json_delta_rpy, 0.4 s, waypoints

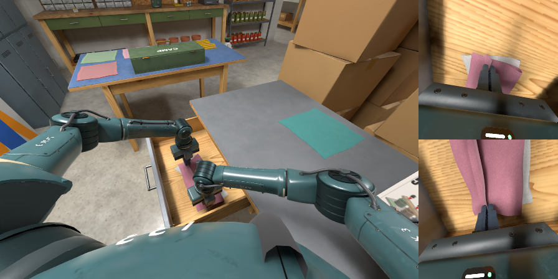R 345 123 685, 5 6 -100, 72 -69 0, 2. L 490 260 680, 0 0 -100, 73 -69 -1, 2. Base. Head 18 46. Camera 106 25 1282, 66 22 -72, 31 -95 0

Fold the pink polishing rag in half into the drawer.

{"right": {"position": {"x": 0.3, "y": -1.3, "z": -4.9}, "rotation": {"roll": 0.0, "pitch": 0.0, "yaw": 0.1}, "grip": 0.00}, "left": {"position": {"x": 1.5, "y": -1.7, "z": -4.5}, "rotation": {"roll": 0.0, "pitch": -0.1, "yaw": 0.1}, "grip": 0.00}, "base": {"forward": 0.0, "left": -0.1, "turn_left": 0.0}}
